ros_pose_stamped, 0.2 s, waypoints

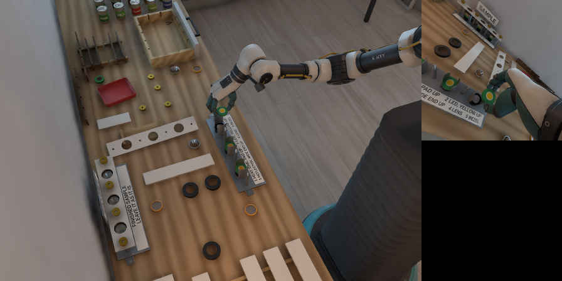R 522 -449 118, 3 0 -100, 100 0 3, 32, tips 13 21 124, 24 68 125, 6 68 125, -10 43 56, -22 41 51. Base. Camera 869 397 1158, -20 -56 -80, -94 34 0
pose: {position: {x: 0.5223, y: -0.4485, z: 0.1179}, orientation: {x: 0.707, y: 0.707, z: 0.009, w: 0.010}}
gripper: {position: 0.0324}
thumb: {thumb_x: 0.0134, thumb_y: 0.0207, thumb_z: 0.1241}
index: {index_x: 0.0241, index_y: 0.0680, index_z: 0.1254}
middle: {middle_x: 0.0063, middle_y: 0.0684, middle_z: 0.1254}
ring: {ring_x: -0.0099, ring_y: 0.0431, ring_z: 0.0555}
little: {little_x: -0.0218, little_y: 0.0414, little_z: 0.0509}
base: {forward: 0.0000, left: 0.0000, turn_left: 0.000}

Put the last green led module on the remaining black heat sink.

pose: {position: {x: 0.5247, y: -0.4469, z: 0.1174}, orientation: {x: 0.707, y: 0.707, z: 0.007, w: 0.010}}
gripper: {position: 0.0177}
thumb: {thumb_x: 0.0170, thumb_y: 0.0418, thumb_z: 0.1191}
index: {index_x: 0.0225, index_y: 0.0572, index_z: 0.1225}
middle: {middle_x: 0.0059, middle_y: 0.0588, middle_z: 0.1224}
ring: {ring_x: -0.0101, ring_y: 0.0426, ring_z: 0.0560}
little: {little_x: -0.0212, little_y: 0.0410, little_z: 0.0513}
base: {forward: 0.0004, left: 0.0004, turn_left: 0.001}
